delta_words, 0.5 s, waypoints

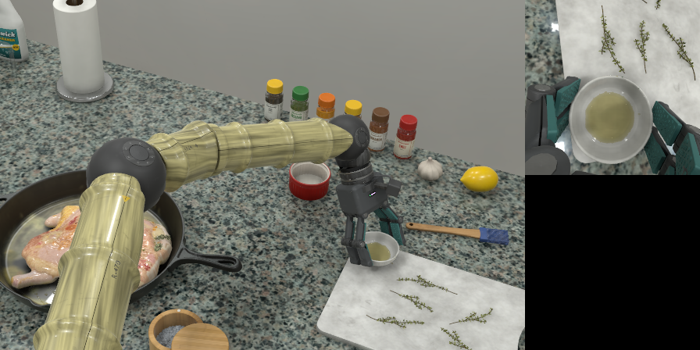R 265 1086 1098, 32 87 -38, -75 -1 -66, 83. Camera 2041, 2 64 77, 100 -4 0

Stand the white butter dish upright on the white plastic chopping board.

R left 1 down 11 tipaway 0 close 9
